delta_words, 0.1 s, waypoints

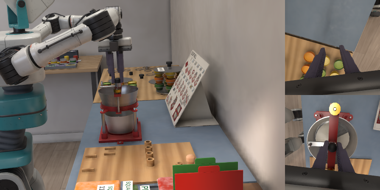R -116 344 1557, 1 100 1, 100 -1 -6, 23. L -161 394 1993, 1 100 0, -89 1 -45, 40. Base. Camera 571, -1 26 97, 100 4 0

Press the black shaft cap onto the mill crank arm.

R left 1 up 2 near 1 tipleft 1 close 23 L right 1 tipaway 0 B500500500
